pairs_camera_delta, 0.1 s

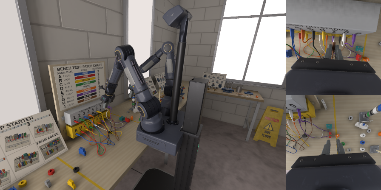R -106 8 1274, -29 85 44, 51 -25 82, 20. L -308 98 1145, -36 81 47, 51 -25 82, 11. Base. Camera 679, 4 -95 -32

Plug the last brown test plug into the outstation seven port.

R: position x=+8 y=-2 z=+6 rotation rx=-0.8 ry=+0.3 rz=-1.4 | L: position x=-6 y=+22 z=+10 rotation rx=+0.1 ry=+0.0 rz=+0.1 grip=-10 | base forward=+0 left=+0 turn_left=+0.0
